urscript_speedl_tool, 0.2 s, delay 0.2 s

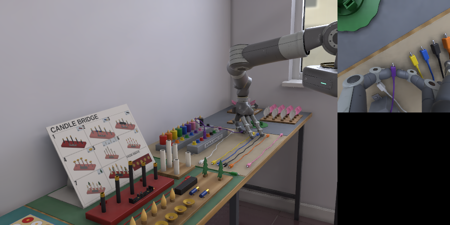R 389 564 1821, 1 100 -4, 40 -4 -92, 10, tips 0 -18 158, 30 124 157, 0 15 160, -30 123 159. Base. Camera 570, -1 23 97, 100 4 0

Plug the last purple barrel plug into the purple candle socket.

speedl(in_tool([0.002, -0.001, 0.001, 0.00, 0.00, 0.00]), a=5)
rq_move(255)
set_thumb([0.000, 0.016, -0.006])
set_index([0.000, -0.033, 0.028])
set_middle([0.000, -0.028, -0.010])
set_ring([0.000, -0.040, 0.035])
set_base([0.000, 0.000, 0.00])
